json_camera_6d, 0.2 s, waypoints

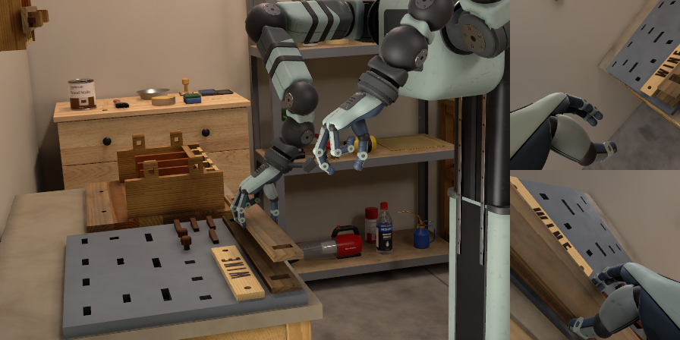R 6 103 1563, 5 97 23, -97 10 -22, 51, tips 13 7 105, 20 71 105, 5 71 105, -8 35 48. L 140 -8 1185, 5 97 23, 98 -9 20, 35, tips 13 -16 104, 20 -63 105, 5 -63 105, -8 -34 55. Base. Camera 540, -5 -97 -23
{"right": {"position": [0.006, 0.103, 1.563], "rotation": [0.232, 0.216, -0.949, -0.972, 0.097, -0.215], "gripper": 0.051, "thumb": [0.013, 0.007, 0.105], "index": [0.020, 0.071, 0.105], "middle": [0.005, 0.071, 0.105], "ring": [-0.008, 0.035, 0.048]}, "left": {"position": [0.140, -0.008, 1.185], "rotation": [-0.211, -0.213, 0.954, 0.976, -0.092, 0.196], "gripper": 0.035, "thumb": [0.013, -0.016, 0.104], "index": [0.020, -0.063, 0.105], "middle": [0.005, -0.063, 0.105], "ring": [-0.008, -0.034, 0.055]}, "base": [0.000, 0.000, 0.000]}

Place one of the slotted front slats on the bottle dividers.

{"right": {"position": [0.004, 0.076, 1.556], "rotation": [0.232, 0.216, -0.948, -0.972, 0.097, -0.216], "gripper": 0.036, "thumb": [0.014, 0.027, 0.103], "index": [0.019, 0.060, 0.104], "middle": [0.005, 0.061, 0.103], "ring": [-0.008, 0.035, 0.048]}, "left": {"position": [0.140, -0.008, 1.185], "rotation": [-0.211, -0.211, 0.954, 0.976, -0.092, 0.196], "gripper": 0.034, "thumb": [0.013, -0.016, 0.104], "index": [0.020, -0.062, 0.105], "middle": [0.005, -0.063, 0.105], "ring": [-0.008, -0.034, 0.055]}, "base": [0.000, 0.000, 0.000]}
